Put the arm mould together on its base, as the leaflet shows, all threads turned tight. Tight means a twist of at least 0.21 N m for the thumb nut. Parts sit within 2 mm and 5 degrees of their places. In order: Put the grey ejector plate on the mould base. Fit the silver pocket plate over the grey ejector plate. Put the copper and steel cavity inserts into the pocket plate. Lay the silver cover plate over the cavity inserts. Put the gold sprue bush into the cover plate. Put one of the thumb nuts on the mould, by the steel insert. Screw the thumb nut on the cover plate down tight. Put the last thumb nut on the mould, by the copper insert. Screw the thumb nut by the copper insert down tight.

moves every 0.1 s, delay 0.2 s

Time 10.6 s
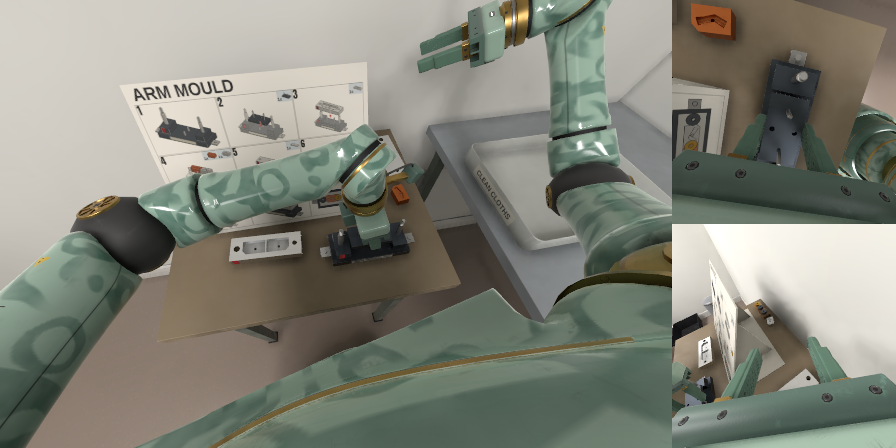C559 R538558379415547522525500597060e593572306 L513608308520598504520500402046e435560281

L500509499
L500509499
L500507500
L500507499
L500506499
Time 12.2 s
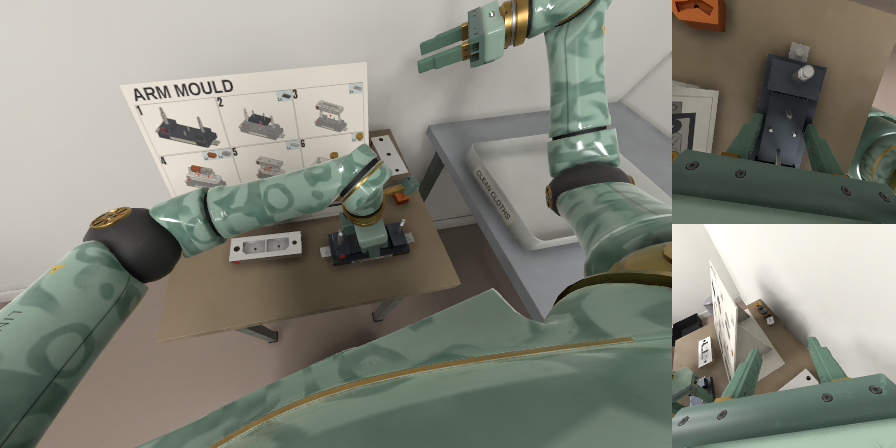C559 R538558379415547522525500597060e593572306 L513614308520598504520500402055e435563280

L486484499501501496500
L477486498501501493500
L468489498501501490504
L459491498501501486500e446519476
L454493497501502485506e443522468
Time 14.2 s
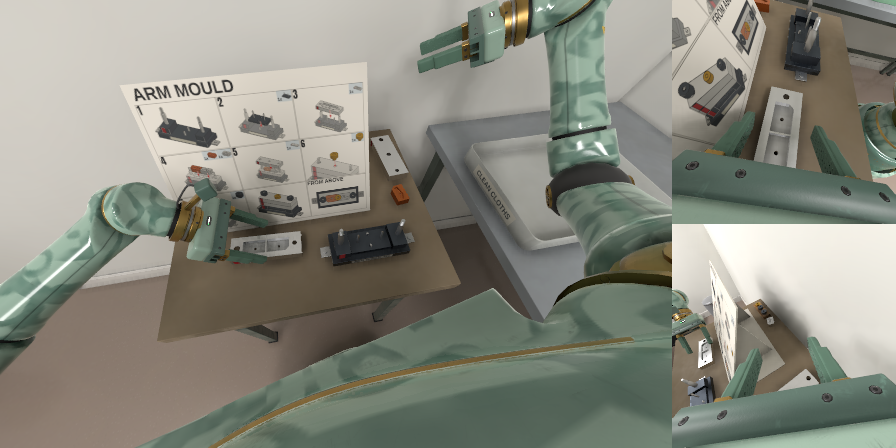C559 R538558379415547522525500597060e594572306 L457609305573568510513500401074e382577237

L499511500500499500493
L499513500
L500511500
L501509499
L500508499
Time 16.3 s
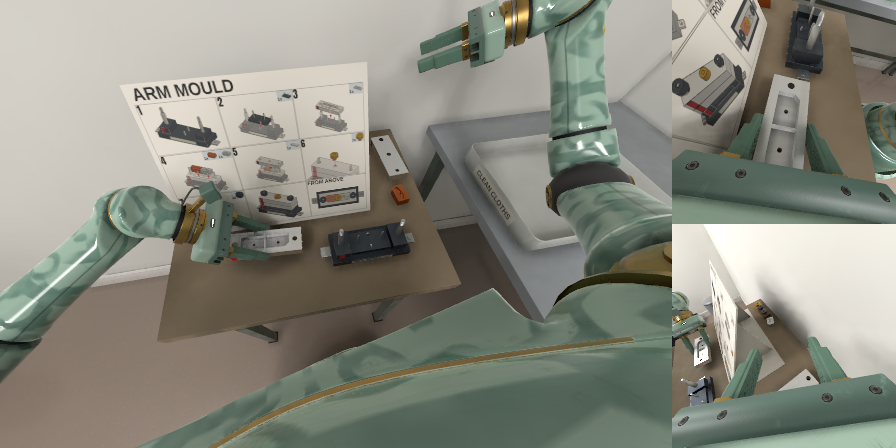C559 R538558379415547522525500597060e594572306 L459609305572568510514500401054e383578237

L542462488
L546467486500499499500
L549473485500499500500
L551479485500498500500
L553486484e534508527
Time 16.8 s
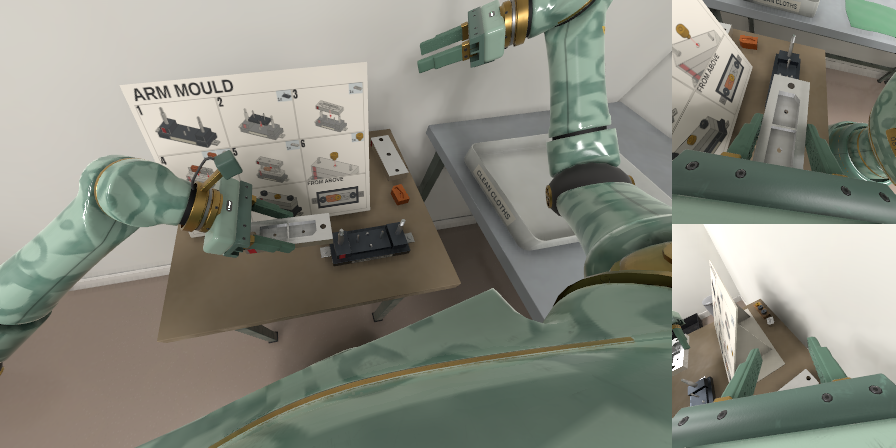C559 R538558379415547522525500597060e594572306 L477590300572568512516500401054e387575247

L553494484500499499500e537511524
L545506486500499499500
L535515489500499499500
L520518494
L508516497
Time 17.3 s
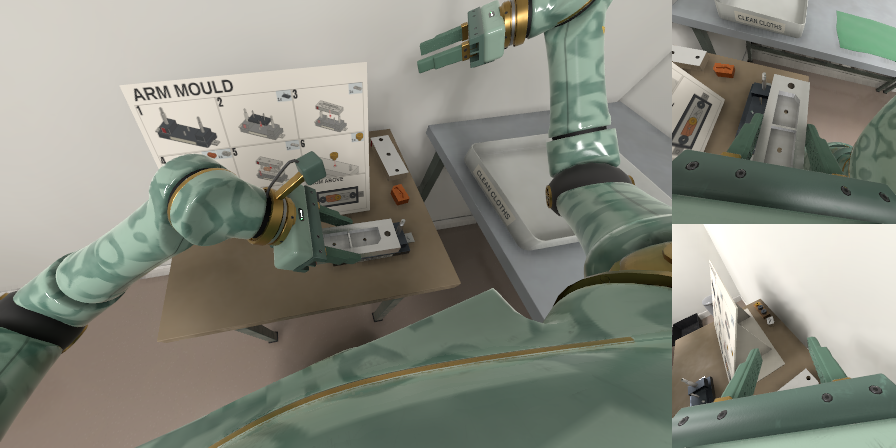C559 R538558379415547522525500597060e593572306 L503586293572568514518500402054e403578260

L501510499
hold
hold
hold
L503499510
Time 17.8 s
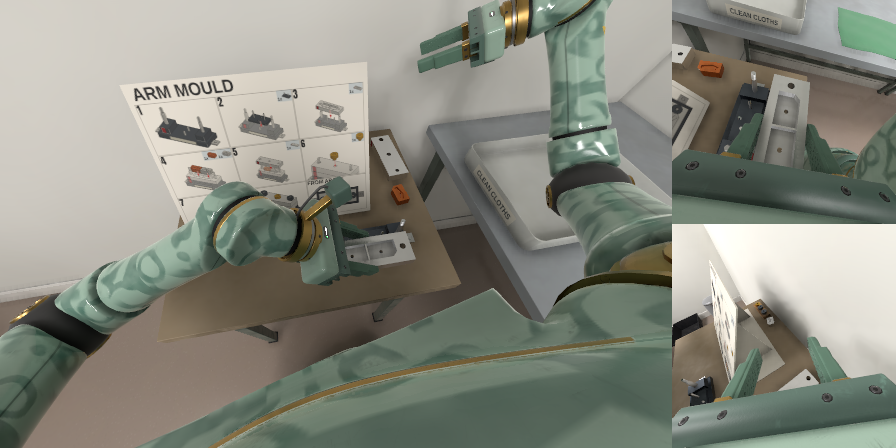C559 R538558379415547522525500597060e594572306 L509592291572568514519500402054e407582259

L506500522500499500500
L508500531
L509499534
L507499528
L505501519
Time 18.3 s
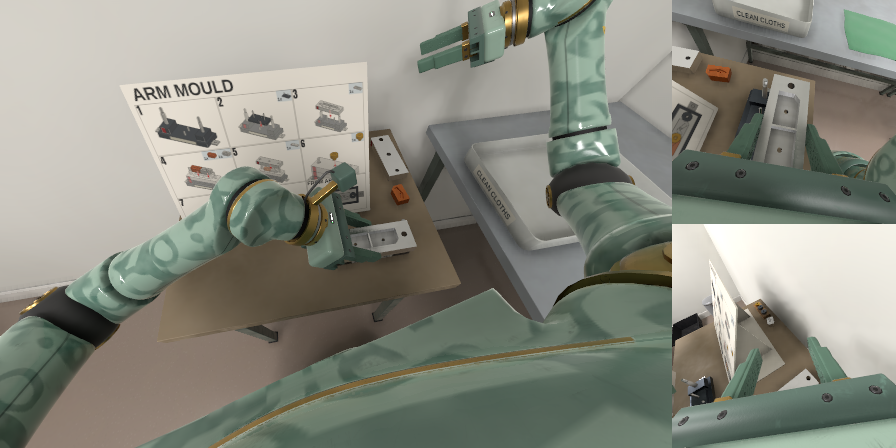C559 R538558379415547522525500597060e593572306 L511593299572568514519500402054e410581263

L502504509
L500507502
L500513499
L500517499
L500520499
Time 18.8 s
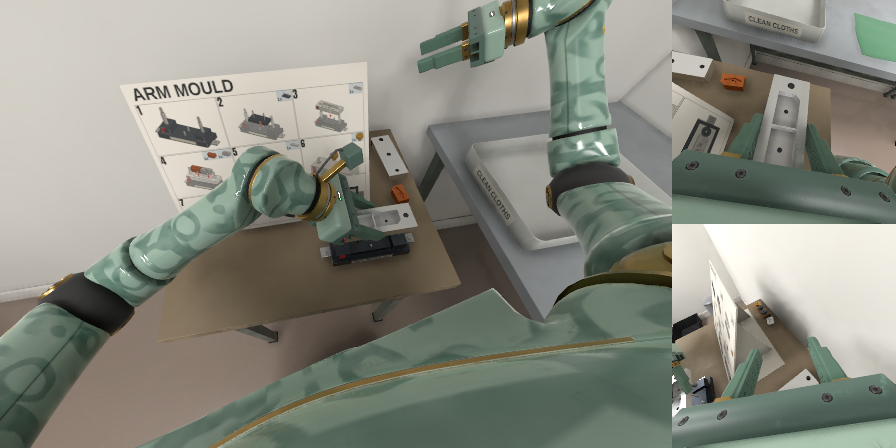C559 R538558379415547522525500597060e593572306 L513595308572568514520500402054e414580265

L499518500
L499516499
L499512499
L499510499
L499509499
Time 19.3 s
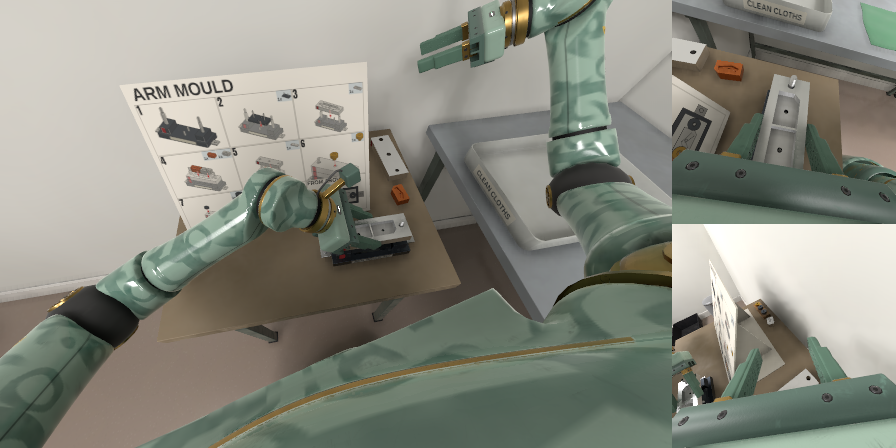C559 R538558379415547522525500597060e593572306 L513604308572568514519500402054e415584262

hold
hold
hold
R499504492499502498500 L500501499500500500510
R498508482498505496497 L500500499500500500509
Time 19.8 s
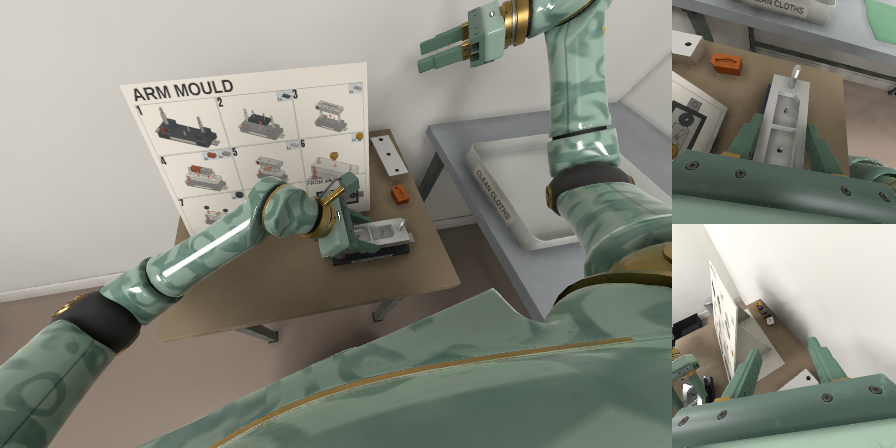C559 R538558379415547522525500597060e593572306 L513608308572568514520500402054e415585261

R498511472497509493500 L500492500
R497512464495511491493e512515476 L499483500
R496514459495513490500e512514475 L493478503500498499500e496494503
R496515457495513490500e513512475 L486475505499496498500e491495500
R497516459495512491500e512509477 L479470508498495496500
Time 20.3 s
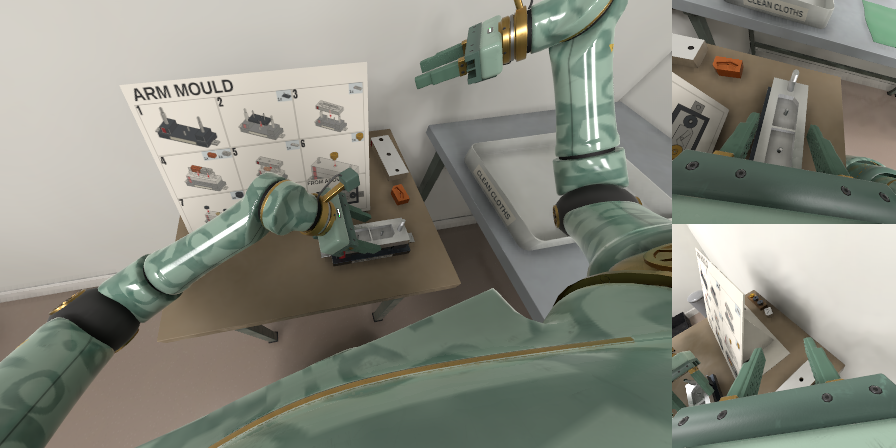C559 R537563369422556530537501593052e597577298 L513605308572568514520500402063e414584262

R498516465496511492500 L474465509497494495500
R498515476497508494500 L467462509496492494500
R498513486498504497500 L463460506496491493500
R499508494 L459460504496490492500
R500503497500500499500 L456463502495490491500
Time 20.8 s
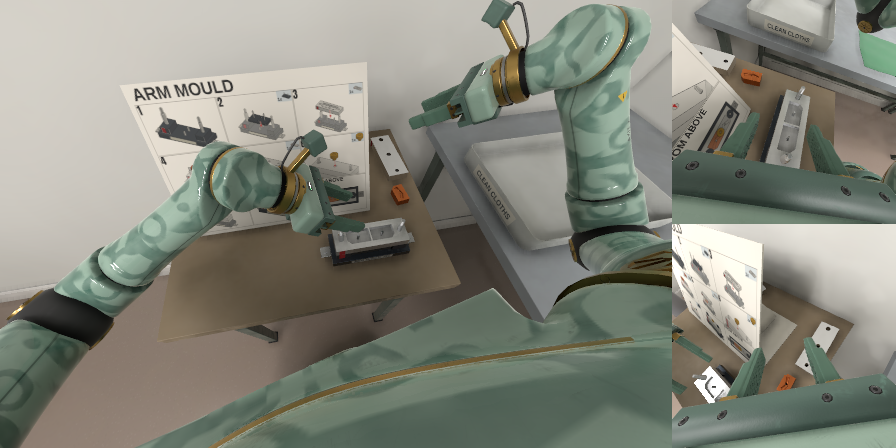C559 R536571351439568540555500583052e603582287 L501589312575563519529494405063e406580261

L454466499494490491500
L453470496494490491497
L451474492493490491497e474500471
L449477489493491491500e475500467
L449482486494492492500e476498464
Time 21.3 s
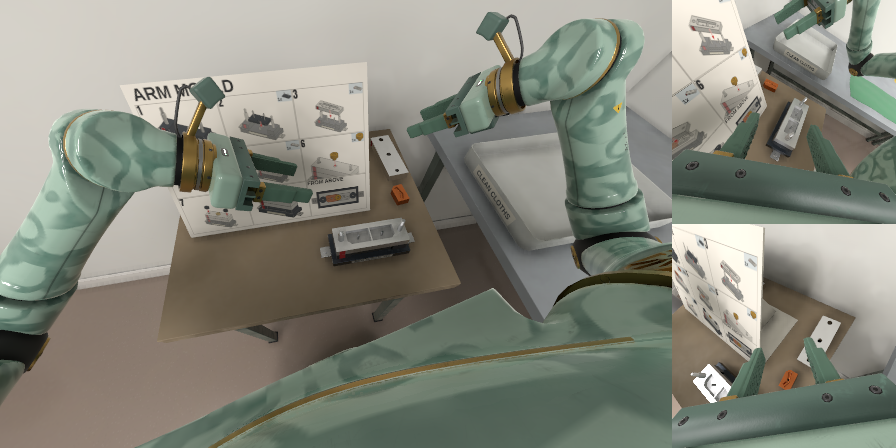C559 R536573349441569541556500583052e603583285 L478570312580553529544481413061e391577251

L448485483494493494500e476496461
L448490480493493495500
L448493479494494496497
L448497477494494497500
L447500476494494498500
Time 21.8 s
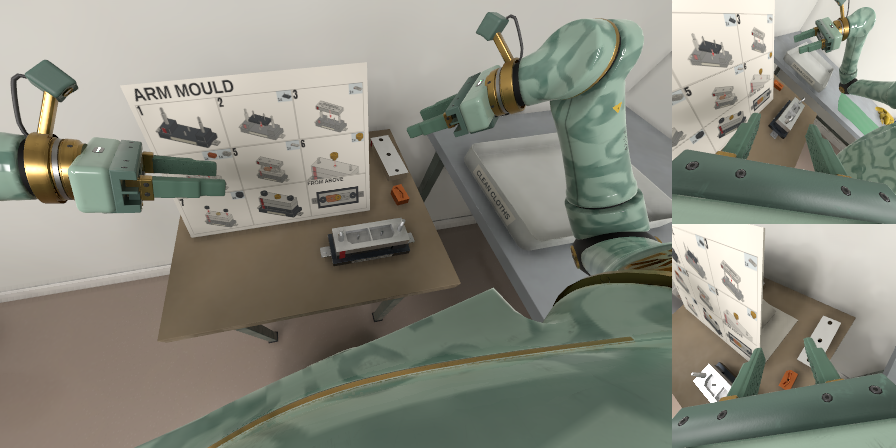C559 R536573349441570540556500583052e603583285 L451561304581547535553465423060e379575232

L449504474494494500500
L450506474495494502500e488482451
L450509473495493503500e492480449
L449511472495492504496e495477449
L451513471495491506500e500479451
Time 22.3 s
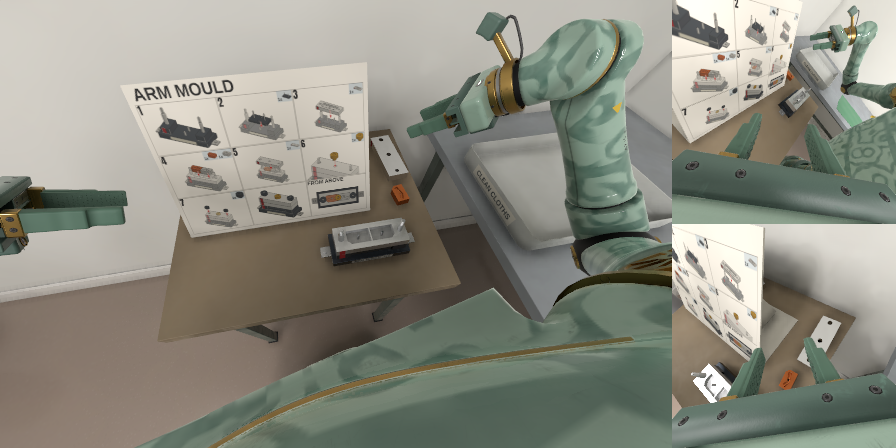C559 R536573349441569540556500583052e603583285 L425560291578549540561457433057e369567207

L451515471496490508497e506489457
L451517470496489509500e512502462
L451519470496487510500
L451521470496485511500
L451522470496484512500
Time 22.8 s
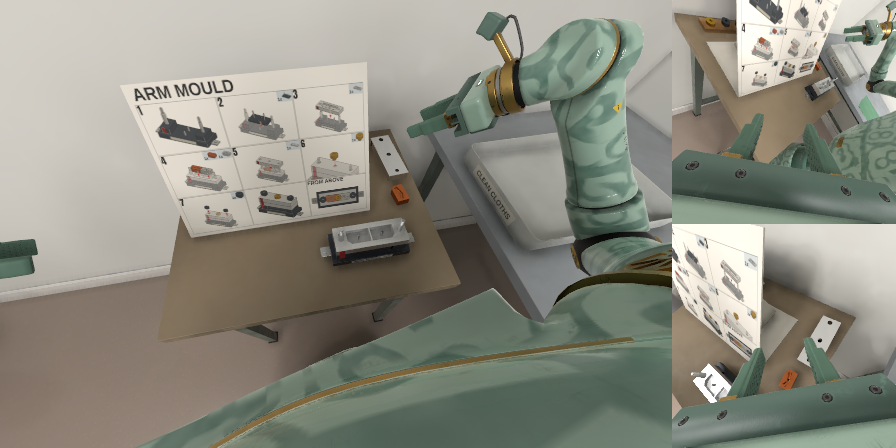C559 R536573349440569540556500583052e603583285 L399566277565559548575461447052e371561183

L451523469497482513500
L451524469497481514500
L451526468497479515500
L452526469498479515500
L457524471499480514500
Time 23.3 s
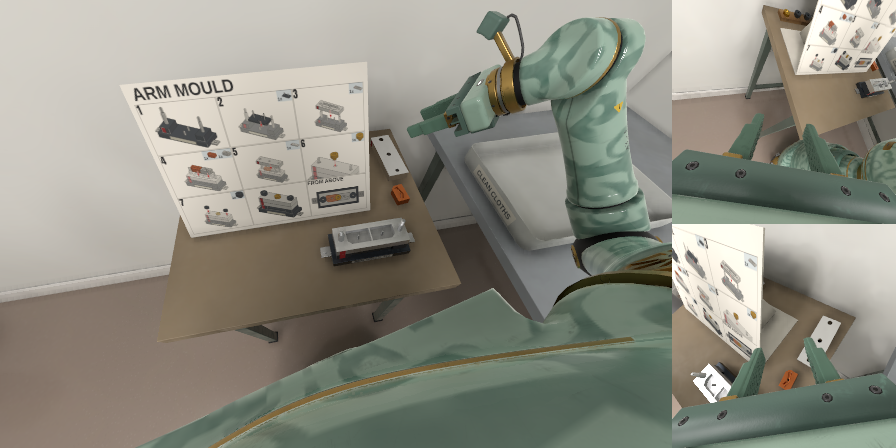C559 R536573349441570540556500583052e603583285 L374577261535572560594477474052e382568168

L463522475499483513500
L473517481499487510500e519512492
L481512487499490507500
L490507493
hold
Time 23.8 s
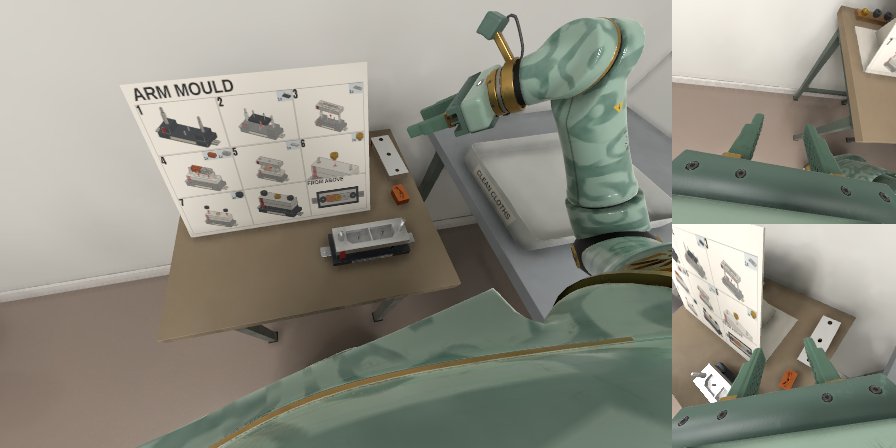C559 R536573349441570540556500583052e603583285 L354587249498576565600498505052e394574159

hold
hold
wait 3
L500501500
hold
hold
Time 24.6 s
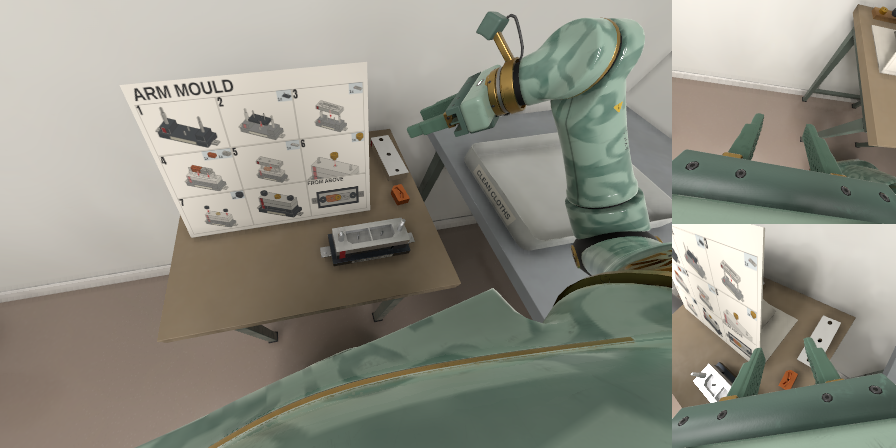C559 R536573349441570540556500583052e603583285 L352589247493577564600501509052e396576158

hold
B500501499
B499503495
B497507490
B495511485
L500499499 B494515480
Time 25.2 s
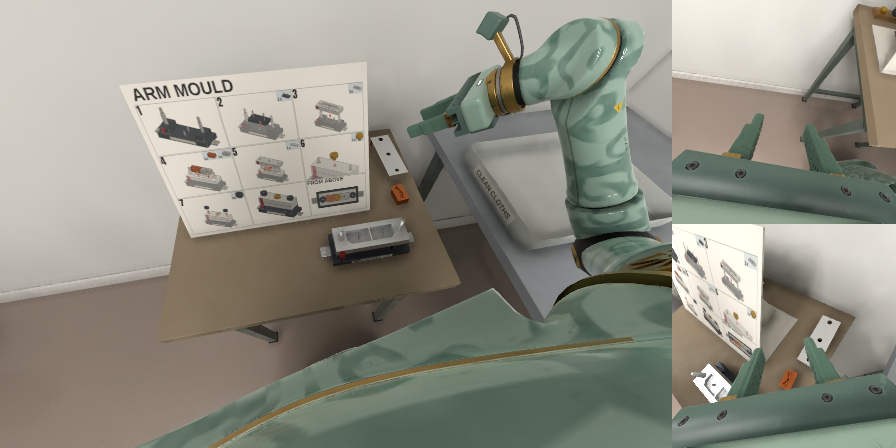C559 R536573349441570540556500583052e603583285 L352590247493577564600501509052e396576158

B493518474
B491521469
B490525464
B489529459
B488532455
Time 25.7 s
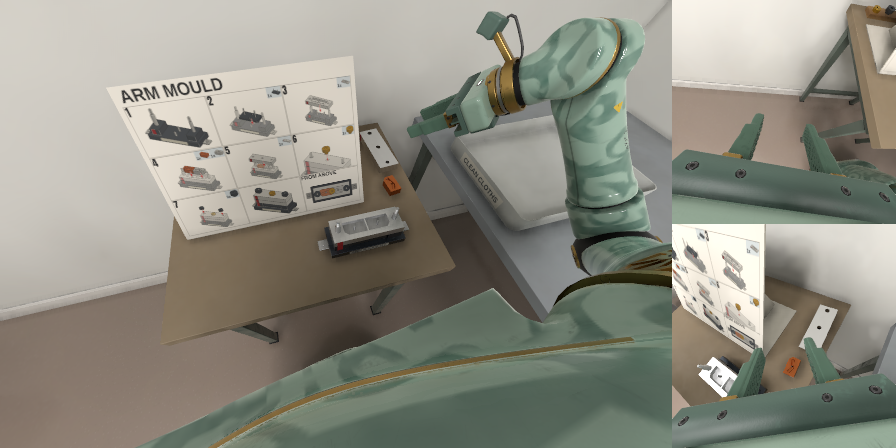C559 R536573349441570540556500583052e603583285 L352589247493577564600501509052e396576158

B487535451
B486538447
B485541442
B484543439
B484545436
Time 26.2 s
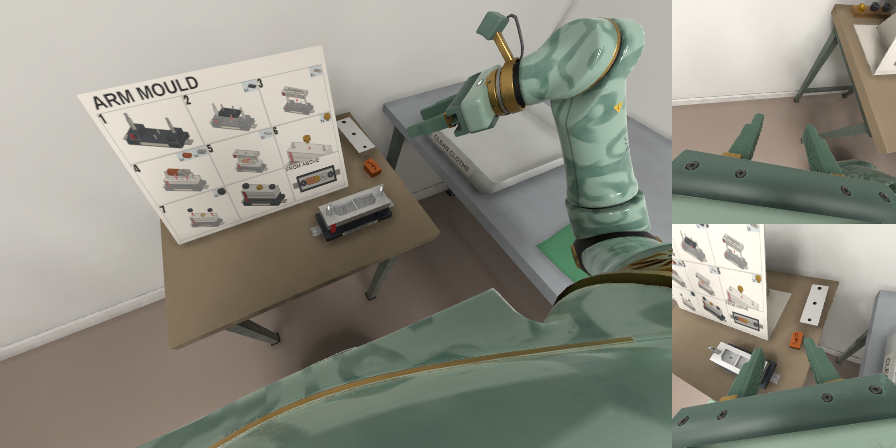C559 R536573349441570540556500583052e603583285 L352589247493577564600501509052e396576158

B483547434
B482549431
B482550429
B482552427
B482552427
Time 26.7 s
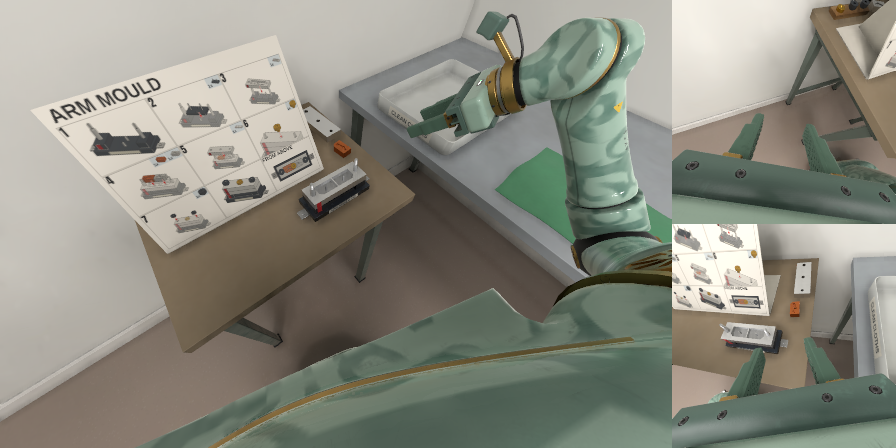C559 R536573349441570540556500583052e603583285 L352589247493577564600501509052e396576158

B481552426
B481553425
B481553425
B482553426
B481553425
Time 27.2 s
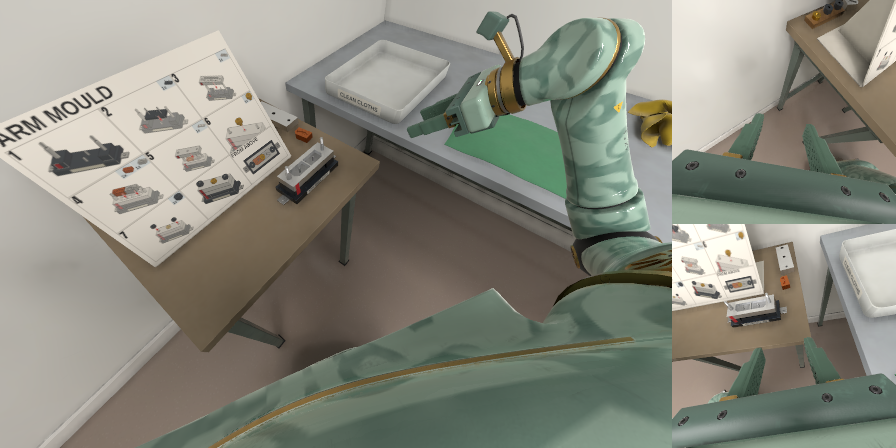C559 R536573349440569540556500583052e603583285 L352589247493577564600501509052e396576158

B482551428
B482551429
B482550430
B482548432
B483546434
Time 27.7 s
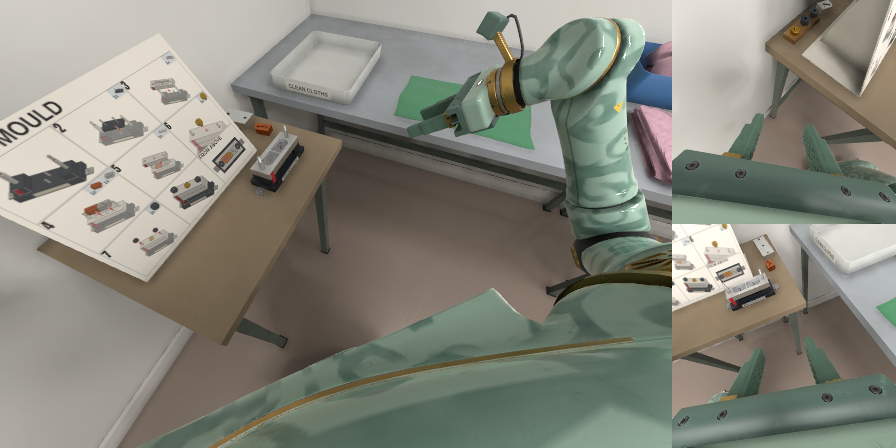C559 R536573349441569541556500583052e603583286 L352589247493577564600501509052e396576158

B484544438
B485542441
B486540445
B487536448
B487533452
